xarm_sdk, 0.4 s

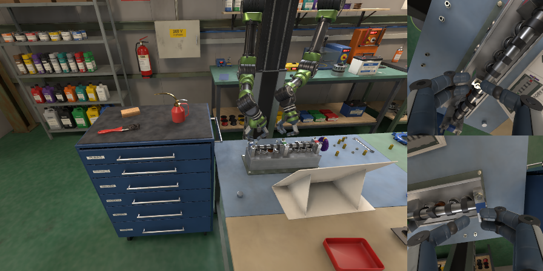R 506 -254 181, 0 0 -100, -10 -99 0, 16, tips 0 -17 130, 12 15 130, -12 16 130. L 469 -66 182, -1 0 -100, 89 47 -1, 16, tips 0 17 129, 12 -16 131, -12 -16 131. Base. Camera 1364 -581 802, -83 4 -56, 6 100 -2
right.set_servo_cartesian([506.5, -254.4, 181.4, -179.9, -0.2, -5.8])
right.set_gripper_position(105)
right.move_thumb(0.0, -17.1, 129.7)
right.move_index(11.5, 15.5, 130.4)
right.move_middle(-11.5, 15.6, 130.4)
left.set_servo_cartesian([468.6, -65.9, 181.5, -179.6, -0.1, 117.7])
left.set_gripper_position(105)
left.move_thumb(0.0, 16.5, 129.2)
left.move_index(11.5, -16.1, 130.8)
left.move_middle(-11.5, -16.1, 130.8)
base.move(0.0, 0.0, 0.0)

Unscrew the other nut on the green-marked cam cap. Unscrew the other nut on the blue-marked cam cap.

right.set_servo_cartesian([532.2, -266.4, 174.2, -179.8, 0.0, -0.6])
right.set_gripper_position(102)
right.move_thumb(0.0, -17.2, 129.1)
right.move_index(11.5, 14.6, 130.4)
right.move_middle(-11.5, 15.3, 130.3)
left.set_servo_cartesian([487.5, -80.7, 173.7, -179.7, 0.0, 119.4])
left.set_gripper_position(106)
left.move_thumb(0.0, 16.5, 129.1)
left.move_index(11.5, -16.0, 130.9)
left.move_middle(-11.5, -15.7, 131.2)
base.move(0.1, 0.0, 0.0)
